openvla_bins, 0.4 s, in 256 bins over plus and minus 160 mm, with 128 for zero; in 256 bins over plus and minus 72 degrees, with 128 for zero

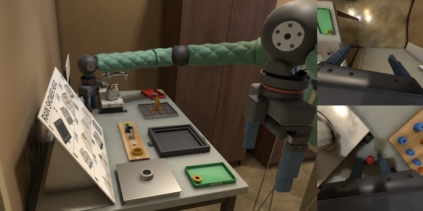R -321 14 1189, -4 92 38, -26 36 -90, 40. L 180 93 429, -4 92 38, 9 38 -92, 110. Base. Camera 493, 5 -92 -38

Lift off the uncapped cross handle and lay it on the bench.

129 112 122 128 128 128 92 128 128 128 128 128 128 255 128 128 128
